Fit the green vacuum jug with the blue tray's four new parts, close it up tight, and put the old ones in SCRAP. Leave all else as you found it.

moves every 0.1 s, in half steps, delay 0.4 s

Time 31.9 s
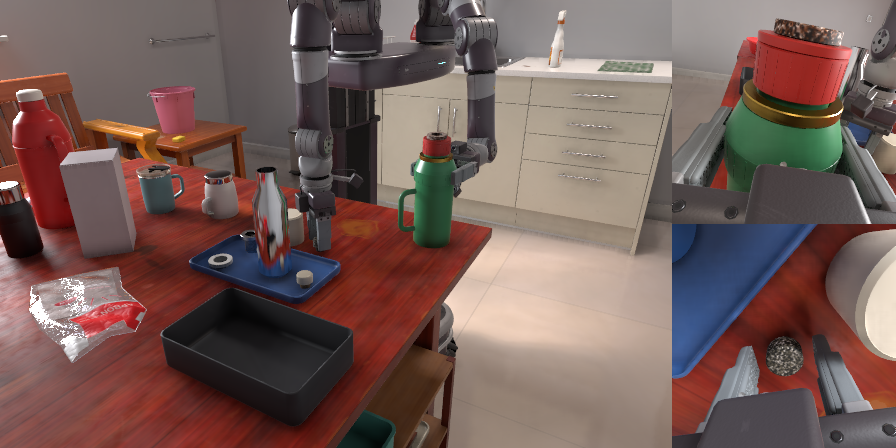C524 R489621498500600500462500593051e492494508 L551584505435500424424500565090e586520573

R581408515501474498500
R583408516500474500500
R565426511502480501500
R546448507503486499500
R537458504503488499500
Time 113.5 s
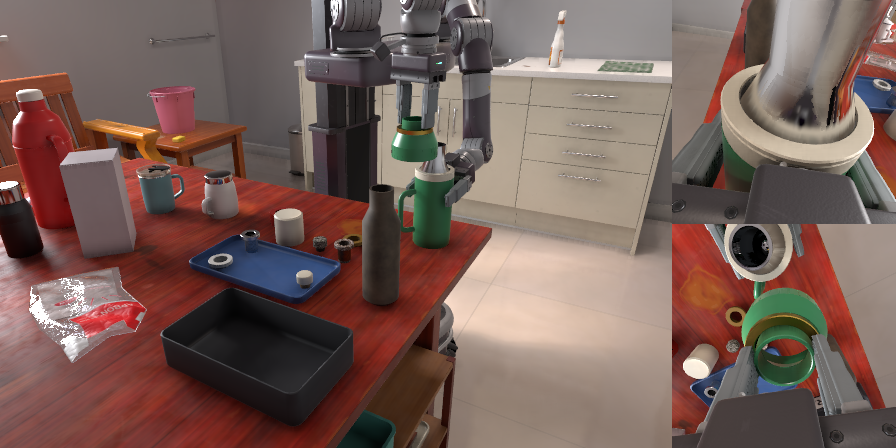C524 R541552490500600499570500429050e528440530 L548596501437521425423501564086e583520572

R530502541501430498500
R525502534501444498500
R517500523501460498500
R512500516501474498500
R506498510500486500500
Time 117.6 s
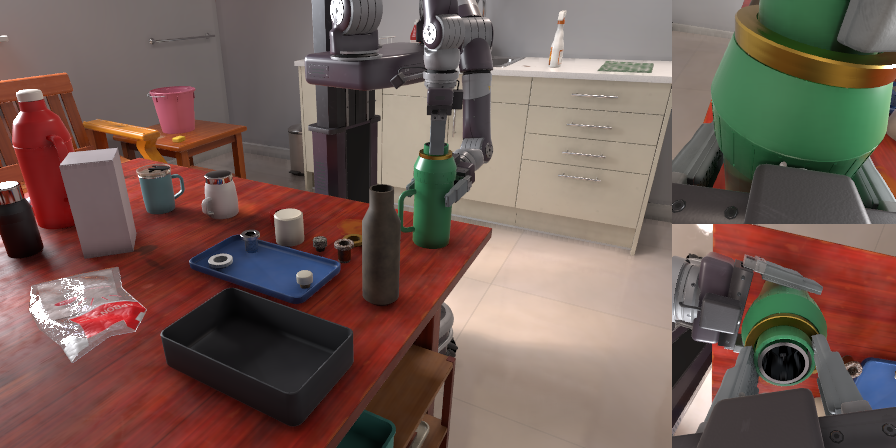C524 R554572507500600500472500404050e540450530 L548596501437521425423501564086e583520572

R499498502499620502500
R500498504499620502500
R500498504499620502500
R498498504499620502500
R499498502499620502500
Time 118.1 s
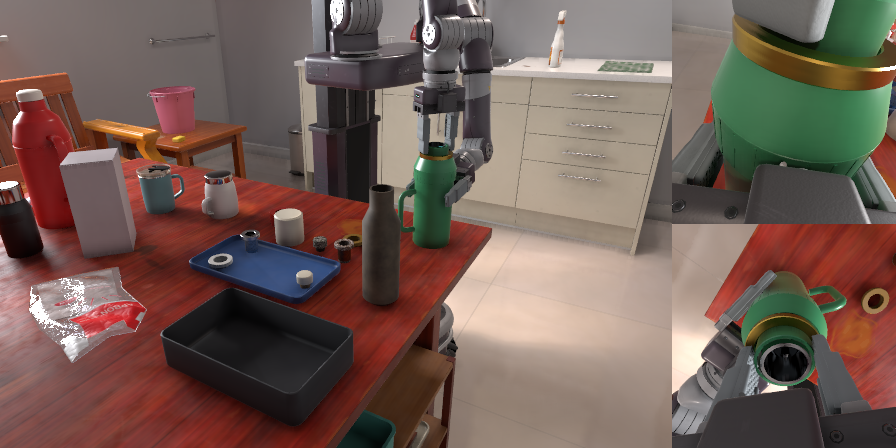C524 R554572506501600500402501482050e540450530 L548596501437521425423500564086e583520572

R499498502501620503500
R501498503501620503500
R500498504501620503500
R500498504499620502500
R500498504500616500500
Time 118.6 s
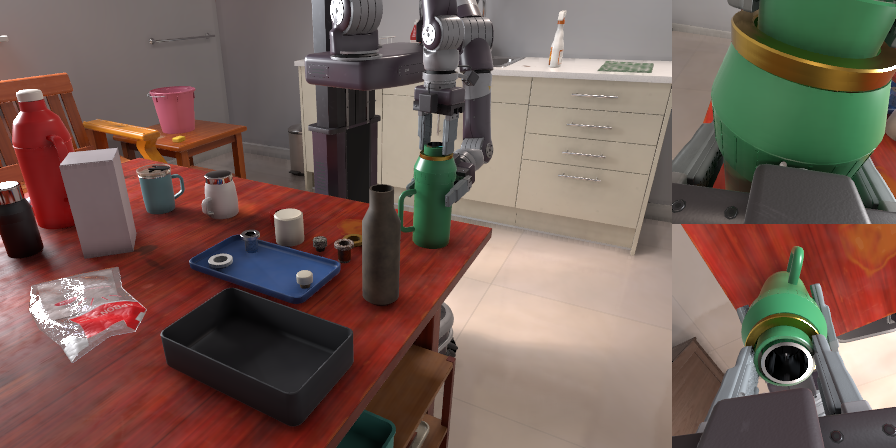C524 R554572507501600499439501580050e540450530 L548596501437521425423500564086e583520572

R501498503500590500500
R501498503501562498511
R501498503501532498500
hold
hold
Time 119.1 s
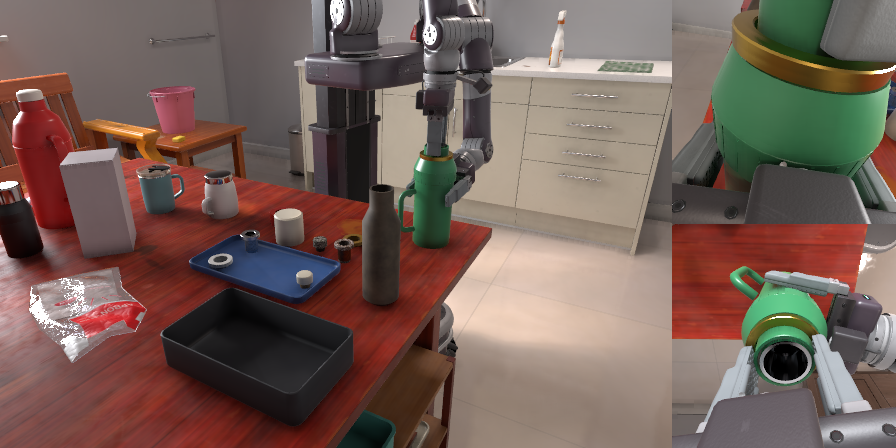C524 R554572507500600499550501586050e540450530 L548596501437521425423500564086e583520571

R499498502500492500500e504498493 Le501500498
R499498502500454500500
R501498503500412500500
R500498504500390500500
R501498503500386500500
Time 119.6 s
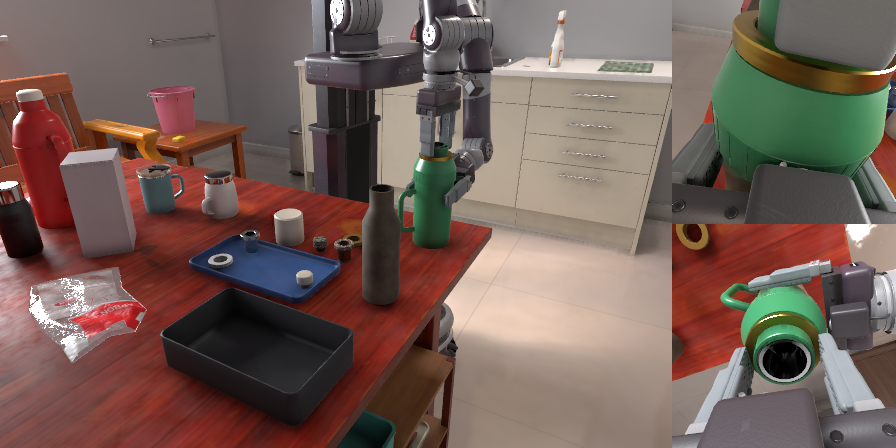C524 R554572507501600500567500574061e540451530 L548596501437521425423501564086e583520572

R499498502500384500500
R499498502500386500500
R501498503501386498500
R501498503501386498500
R499498502500388500500
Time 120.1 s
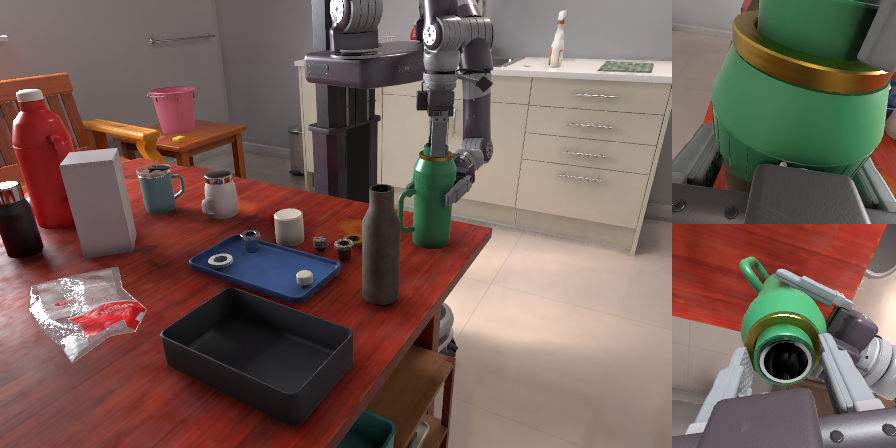C524 R554572507500600500498500600061e541450529 L548596501437521425423501564086e583520571

R499498502500388500500
R501498503500386500500
R500498504500384500500
R500498504500386500500
R499498502501386498500
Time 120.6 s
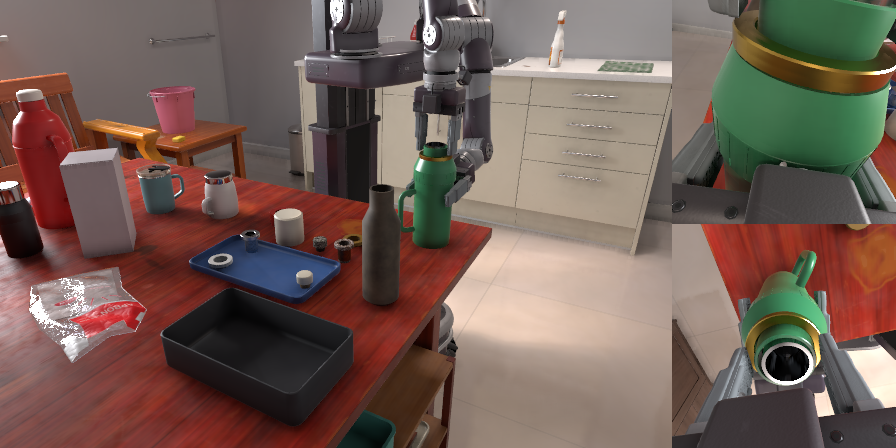C524 R554572506500600500412500548061e541450529 L548596501437521425423501564086e583520571

R499498502501386498500
R501498503500386500500
R501498503500386500500
R501498503500386500500
R499498502500386500500
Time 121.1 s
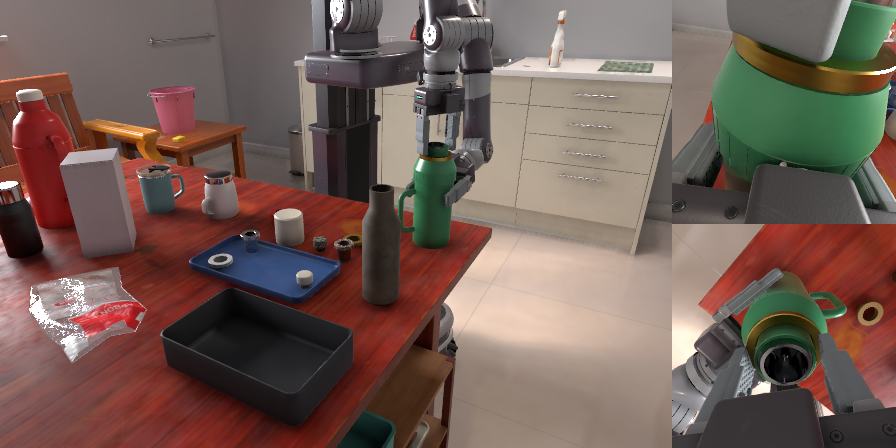C524 R554572507501600500421500439061e540450529 L548596501437521425423501564086e583520571

R499498502498386499500
R498498504500386500500
R500498504500392500500
R501498503500414500500
R501498503500442500480
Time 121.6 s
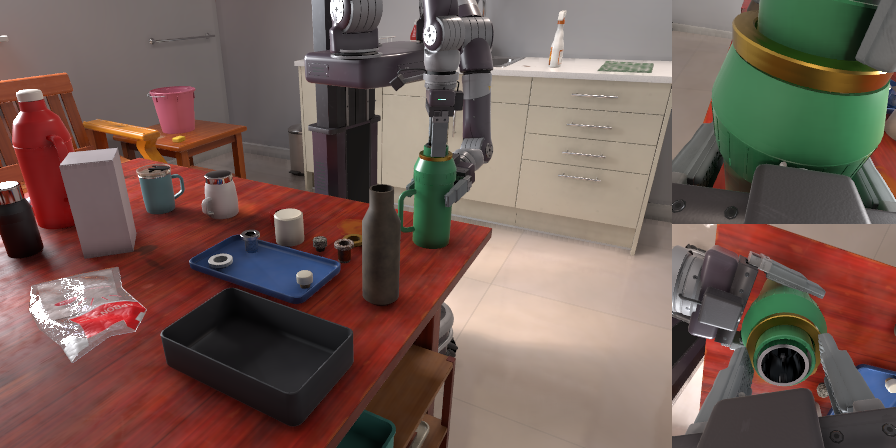C524 R554572506500600500503500400061e541450529 L548596501437521425423501564086e583520571

R499498502500468500500
hold
hold
hold
hold
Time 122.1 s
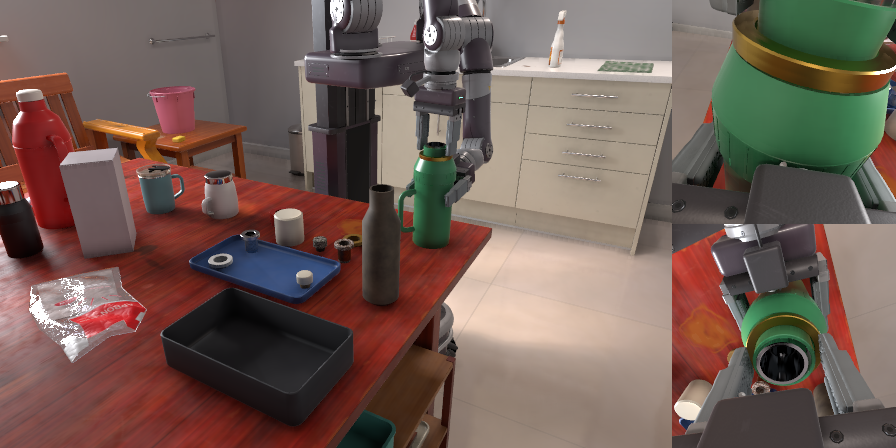C524 R554572507500600500577500436055e541450529 L548596501437521425423501564086e583520571

R501498503498524499500
R501498503498552499500
R501498503500580500500
R499498502500598500500
R499498502498608499500
R499498502497612501500
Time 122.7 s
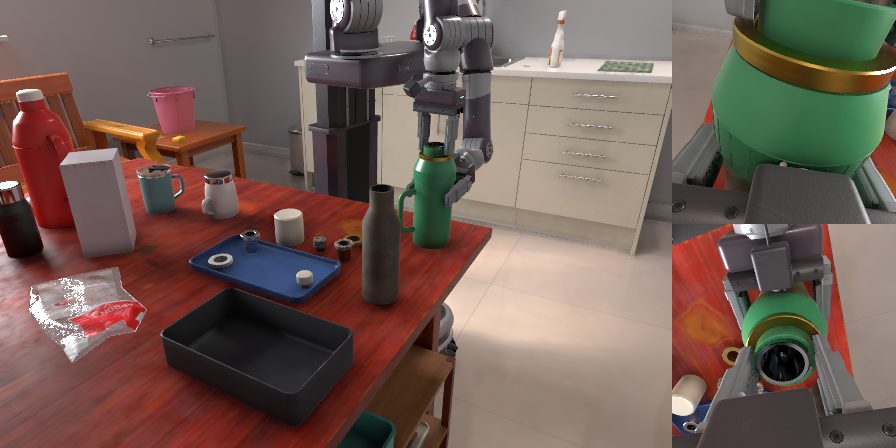C524 R554572507500600500576500435051e541450529 L548596501437521425423501564086e583520571

R501498503499612502500
R499498502499612502500
R499498502499612502500
R499498502499612502500
R499498502499612502500
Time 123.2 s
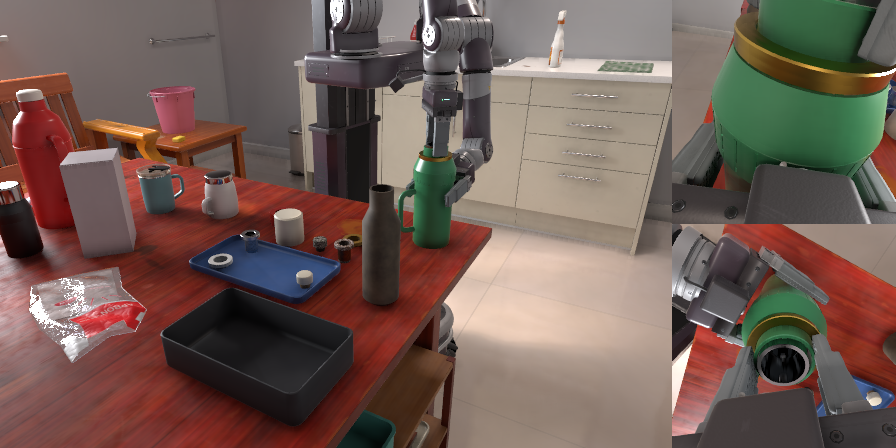C524 R554573507500600500498500400051e541450529 L548596501437521425423501564086e583520571

R500498504499612502500
R500498504499612502500
R500498504499612502500
R499498502500612500500
R499498502500612500500
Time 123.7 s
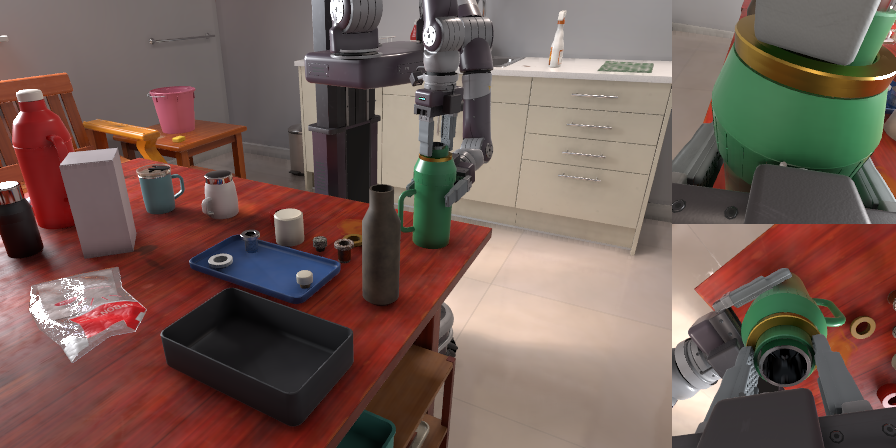C524 R554573506500600500413500451051e541451529 L548596501437521425423500564086e583520571

R499498502499612502500
R500498504499610502500
R500498504499612502500
R501498503500608500500
R501498503500590500500
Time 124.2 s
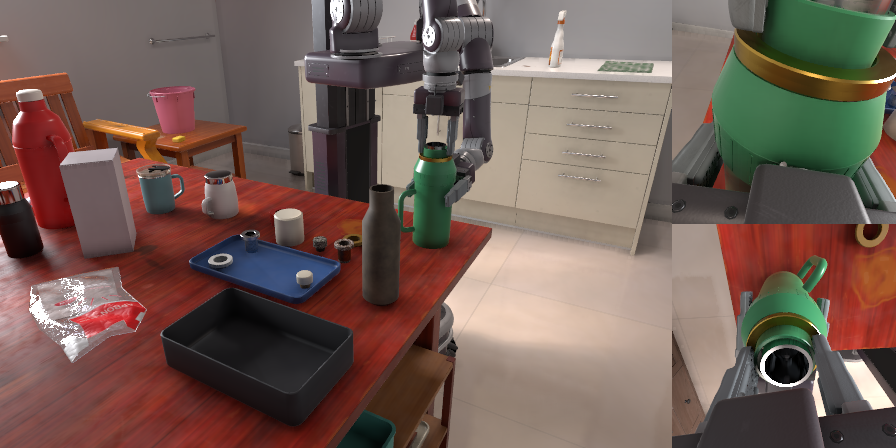C524 R554573506501600500419501558051e541451529 L548596501437521425423500564086e583520571

R501498503500568500500
R501498503500558500500
R501498503500556500500
R499498502500538500500
R499498502500516500500
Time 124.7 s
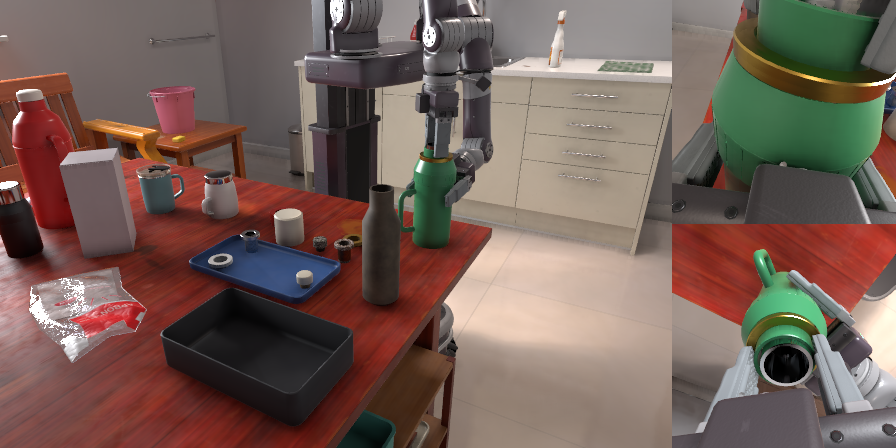C524 R554573507500600499491501600051e541451529 L548596501437521425423500564086e583520571

hold
hold
R499498502500526500500
R499498502500548500500
R499498502500560500500
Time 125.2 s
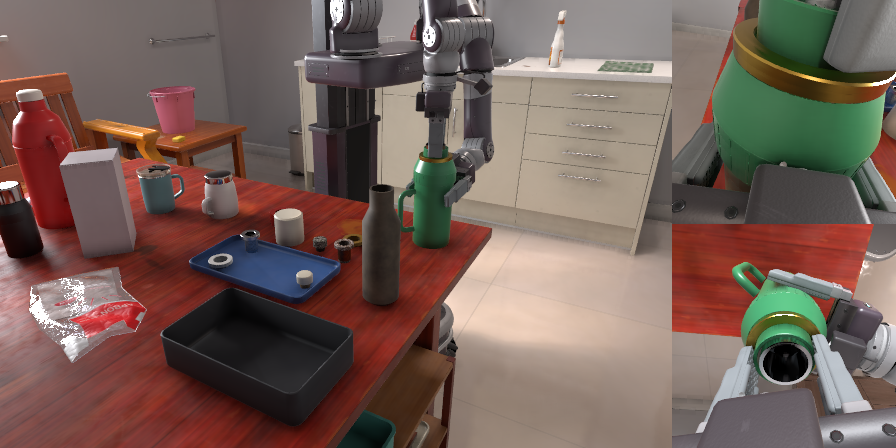C524 R554573507500600500526500597050e541451529 L548596501436521426424500565086e584520571

R499498502500558500500
R501498503500538500500
R501498503
hold
R500498504500502500500
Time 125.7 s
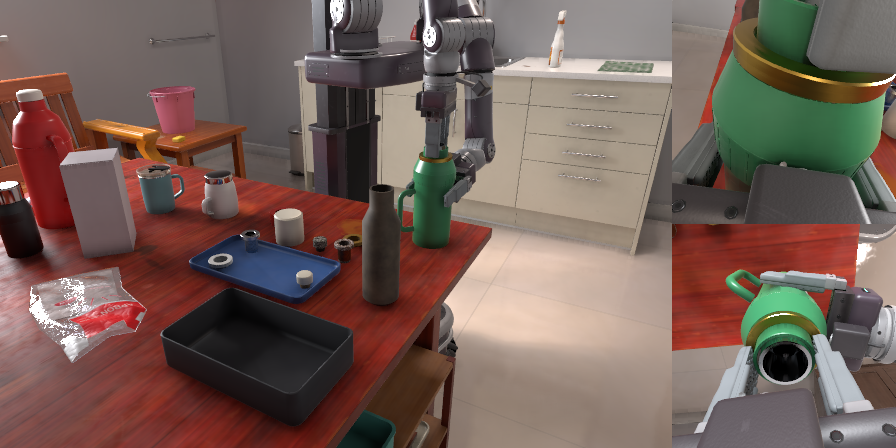C524 R554573507500600500548500587052e541451529 L548596501435521427425500566086e584520571

hold
hold
R499498502500502500511
hold
hold
hold
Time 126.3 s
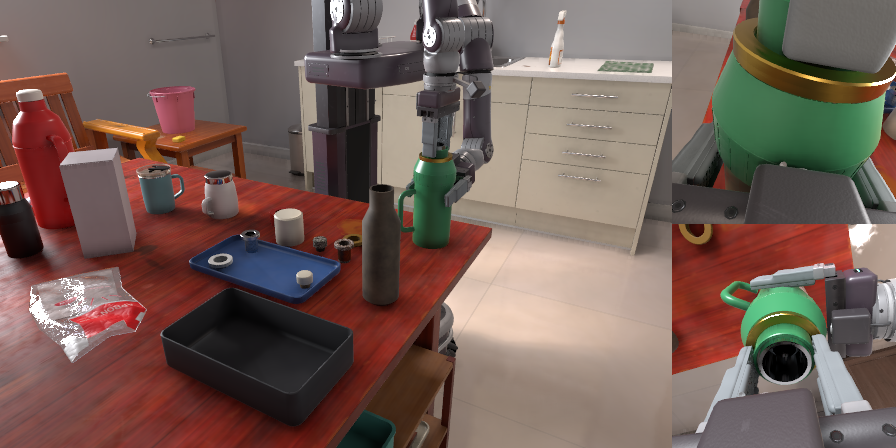C524 R554573507500600500562500578050e541451529 L548596501437521425424501565086e583520571

R501498503500494500500
R501498503500462500500
R501498503500426500500
R500498504500410500500
R498498504500410500500
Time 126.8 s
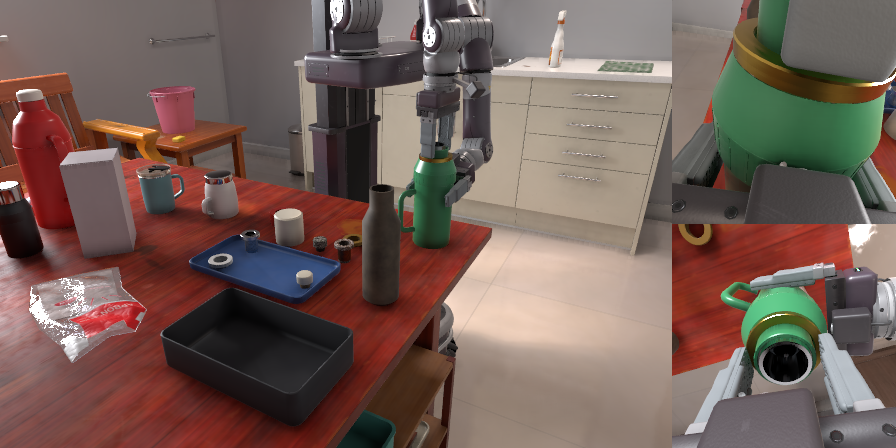C524 R554573506500600500563500578061e541451529 L548596501437521425423501564086e583520571

R499498502498426499500
R501498503500446500500
R501496503500470500500
hold
R499498502
